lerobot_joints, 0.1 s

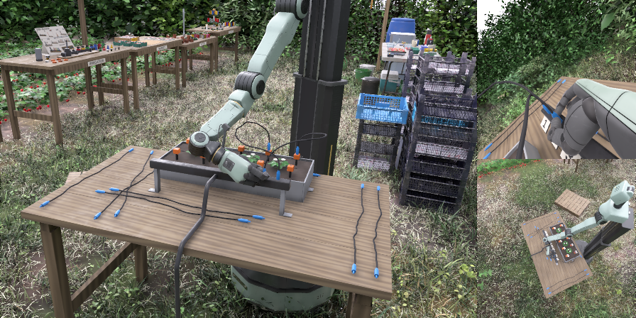R joints -20 38 30 63 -95 -39, 449 374 903, -87 21 -44, 27 96 -7, 0, tips 23 43 128, 25 67 132, 8 54 76, -13 51 68. Torso joints 734. Base. Camera 1267 1435 1507, -51 -77 -38, -84 54 3
{"j1.pos": -20.5, "j2.pos": 38.3, "j3.pos": 29.9, "j4.pos": 63.1, "j5.pos": -94.7, "j6.pos": -38.9, "grip.pos": 0, "thumb_x.pos": 23.2, "thumb_y.pos": 43.3, "thumb_z.pos": 127.9, "index_x.pos": 25.4, "index_y.pos": 66.6, "index_z.pos": 131.7, "middle_x.pos": 8.5, "middle_y.pos": 54.3, "middle_z.pos": 76.1, "ring_x.pos": -13.4, "ring_y.pos": 51.3, "ring_z.pos": 67.6, "t1.pos": 734.2, "forward.pos": 0.0, "left.pos": 0.0, "turn_left.pos": 0.0}

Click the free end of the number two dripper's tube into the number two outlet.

{"j1.pos": -20.2, "j2.pos": 39.7, "j3.pos": 25.4, "j4.pos": 62.5, "j5.pos": -93.4, "j6.pos": -41.2, "grip.pos": 0, "thumb_x.pos": 26.1, "thumb_y.pos": 68.1, "thumb_z.pos": 113.1, "index_x.pos": 30.0, "index_y.pos": 41.4, "index_z.pos": 113.5, "middle_x.pos": 8.5, "middle_y.pos": 54.3, "middle_z.pos": 76.0, "ring_x.pos": -13.4, "ring_y.pos": 51.2, "ring_z.pos": 67.6, "t1.pos": 733.1, "forward.pos": 0.0, "left.pos": 0.0, "turn_left.pos": 0.0}
